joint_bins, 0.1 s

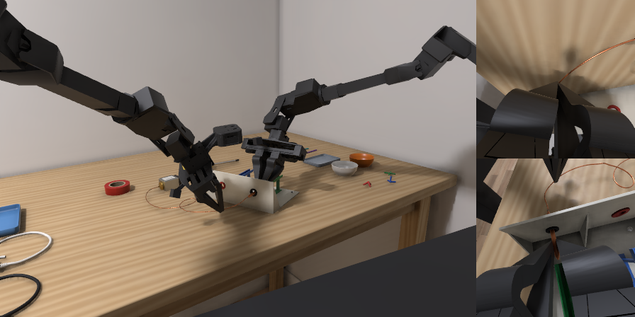R joints 28 53 54 38 79 76, 488 -102 844, -33 51 -80, 84 54 0, 5. L joints 43 43 72 29 46 -71, 442 12 838, 2 -50 -87, 99 -12 9, 0. Camera -150 219 1126, 88 -37 -29, -40 -92 -3

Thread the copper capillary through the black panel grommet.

128 128 128 128 128 128 0 130 125 132 123 123 143 0
